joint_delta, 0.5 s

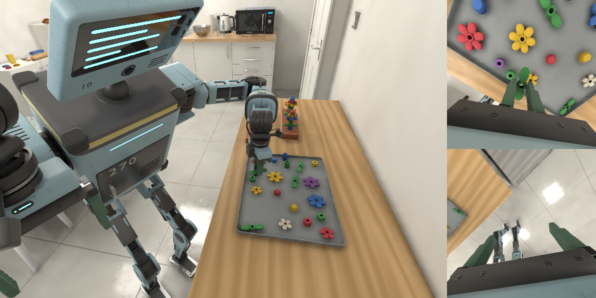R joints 11 139 39 107 137 -86 41, 420 -269 1145, 0 0 -100, 0 -100 0, 110. L joints 95 72 -70 131 -97 92 -68, 381 313 866, 0 -1 -100, 81 -59 1, 21. Torso joints 378. Base. Camera 712 -247 1429, -54 61 -58, 77 64 -5

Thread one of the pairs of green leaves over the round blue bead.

L487760538561587440222498 B500500500
